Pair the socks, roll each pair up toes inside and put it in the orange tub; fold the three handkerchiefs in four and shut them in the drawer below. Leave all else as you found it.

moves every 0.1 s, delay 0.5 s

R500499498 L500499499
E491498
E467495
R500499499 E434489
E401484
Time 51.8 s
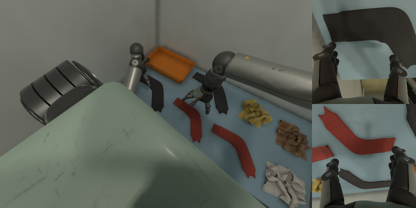C563 R561650327500600500427500569126t500425645i523574647m500574647r477574647e598549270 L477664384500600500574500432126t500576645i523426647m500426647r477426647e460635300 E543563

E378480
E368479
E374480
E396483
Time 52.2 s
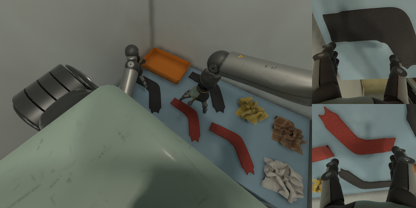C563 R557650330500600500424500565126t500425645i523574647m500574647r477574647e596549274 L471664383500600500576500436126t500576645i523426647m500426647r477426647e457635298 E541562

E430488
hold
hold
hold
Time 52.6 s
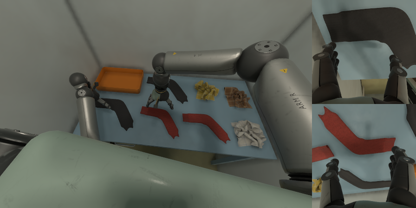C558 R501652343500600500401500516126t500425645i523574647m500574647r477574647e563550316 L399666344500600500599500485126t500576645i523426647m500426647r477426647e432636265 E509557

hold
hold
hold
hold
